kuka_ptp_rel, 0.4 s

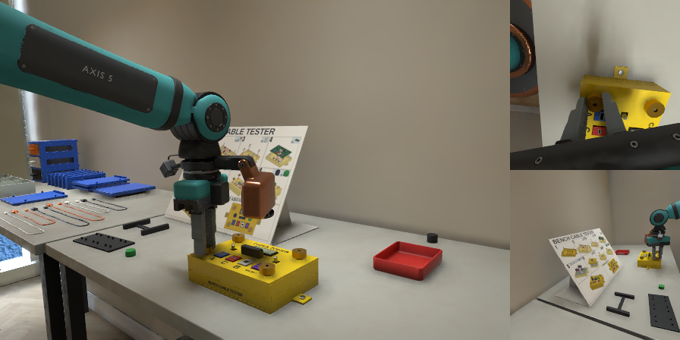R joints -10 -15 122 0 73 70, 484 74 65, 0 1 -100, 87 49 0, 22. Camera 160 -493 281, 61 78 -13, 79 -62 -3

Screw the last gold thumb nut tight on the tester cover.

PTP_REL {A1 0.15, A2 -0.01, A3 0.02, A4 0.32, A5 -0.16, A6 45.94}
GRIP(15.9)
